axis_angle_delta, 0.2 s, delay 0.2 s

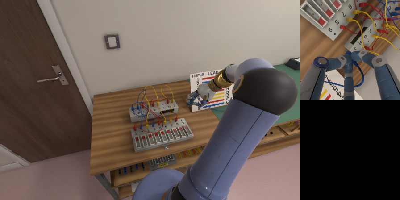R 469 -226 989, 32 37 -87, 88 23 42, 3, tips 0 -5 142, 12 4 145, -11 3 145. Base. Head -15 44. Camera 19 130 1509, 70 -19 -69, -26 -97 0

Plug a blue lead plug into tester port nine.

position: 0.0 1.6 -6.8; rotation: -0.21 -0.62 0.76 23.2; gripper: 1.6; thumb: 0.0 0.8 -0.4; index: -3.2 -1.0 -2.4; middle: 3.3 -1.0 -2.6
base: 0.0 0.0 0.0
